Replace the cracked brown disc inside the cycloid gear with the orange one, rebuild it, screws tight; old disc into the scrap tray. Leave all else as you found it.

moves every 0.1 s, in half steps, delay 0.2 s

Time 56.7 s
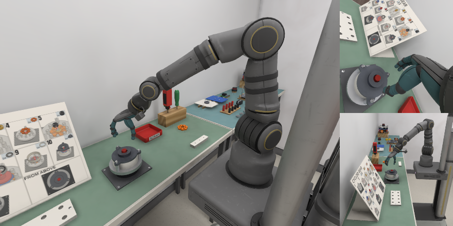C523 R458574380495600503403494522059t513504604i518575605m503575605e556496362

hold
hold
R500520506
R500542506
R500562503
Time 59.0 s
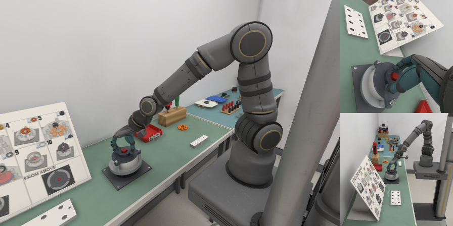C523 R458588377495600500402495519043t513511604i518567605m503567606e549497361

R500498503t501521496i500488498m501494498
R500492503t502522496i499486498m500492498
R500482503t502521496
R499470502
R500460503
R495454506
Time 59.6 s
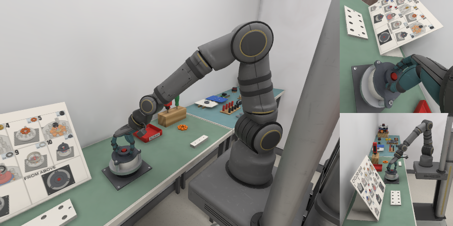C523 R458586377495600500402495519041t513513604i517566605m503566605e550497361

R487454515
R467464535
R446478557500502500500
R428498575e421528503
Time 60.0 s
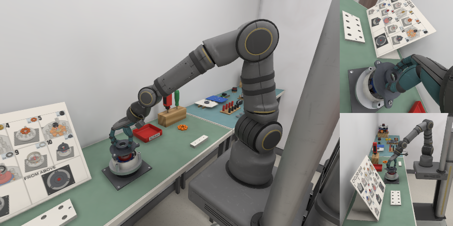C523 R456579379495600500402495519041t513513604i517566605m503566605e552497361

R419518586
R416538589
R422554586
R432576573
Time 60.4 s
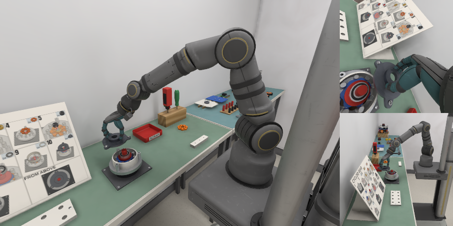C523 R445580390496600500402496520041t513513604i517566605m503566605e542500362

R448590558
R468588538
R483574523
R495546509
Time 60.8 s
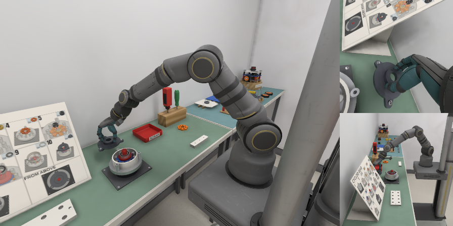C523 R433594402496600500402496519041t513513604i517566605m503566605e524512371

hold
R500506500502498501500
R502500501t500521496
hold
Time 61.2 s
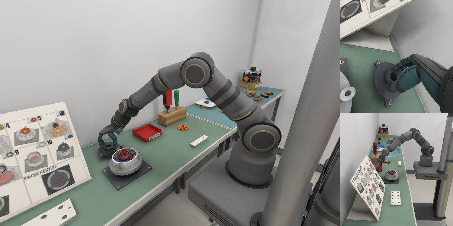C523 R432600403495600500402495519041t513513604i517566605m503566605e522515373

hold
hold
hold
R500506500
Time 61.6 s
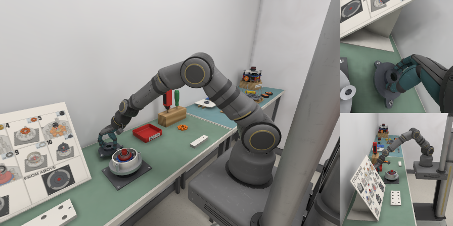C523 R432601403495600501402495519041t512513604i517566605m503566605e522515374

R500516500
R500524500
R500526500
R502520501
R502514501t501516497i500490498m501494499
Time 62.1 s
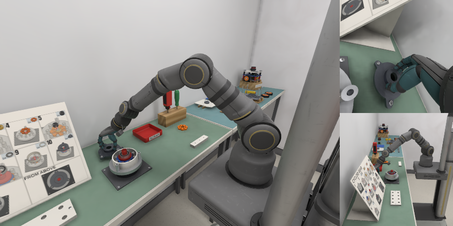C523 R432604403495600501402495519041t512513604i517566605m503566605e521516375

Rt500506500i500496500m500498500
Rt500499500i500501500m500501500
Rt500499500i500501500m500501500
Rt500498500i500502500m500502500
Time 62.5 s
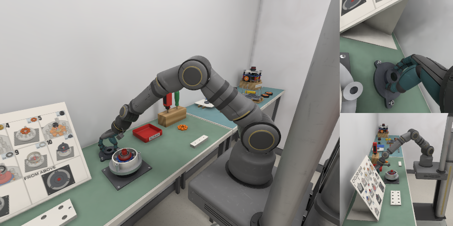C523 R432606403495600501402495519044t512511605i517568606m503567605e521517375

Rt500498500i500502500m500502500
Rt500494500i500505500m500505500
Rt501491500i500506500m500506500
Rt501491500m501505500
Rt501493500
R500498500m501500500
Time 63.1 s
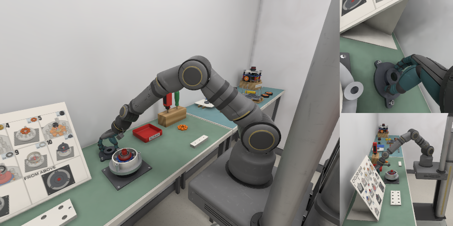C523 R432606403495600501402495519057t512504605i518574606m503574606e521517375

R503484500500498500500
R505466497500496500500t501500500i500498500m500497500
R518446489500488500500t500504500i500497500
R532436478498480499500i500496500m500496500
R547432469500476497500t500504500i500496500
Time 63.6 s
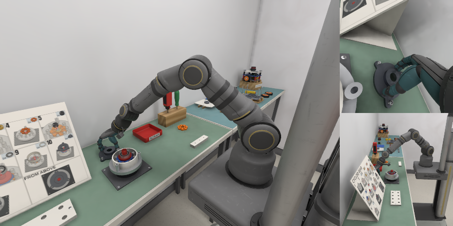C523 R432603403495600501402495517060t513501605i518574605m504573606e523515375

R555434463500478497500t500504500i500496500m500495500
R556438459500484497500t500504500i500496500
R557440454t500504500i500495500m500495500
R558446450498500496500t500504500
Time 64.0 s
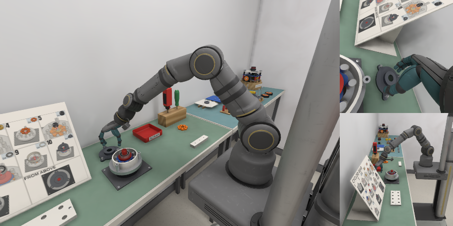C523 R440592397496600500400496505050t513506605i517569605m504568606e533506373

R560452446498508496500t500504500i500495500m500496500
R560466438498516496500t500504500
R556478435498522496500t500505500i500496500m500496500
R548492438498524496500t500505500
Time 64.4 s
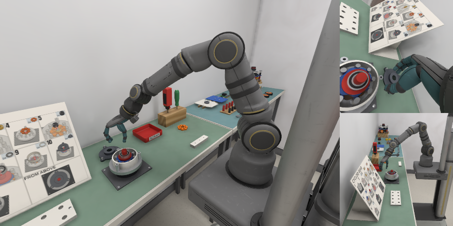C523 R449583388497600500400497505040t513510605i517563606m504564606e544499366

R536502449500522497500t500505500
R522504469t500502500i500499500
Rt500507499i500495499m500498499
Rt500502500i500501500m500501500
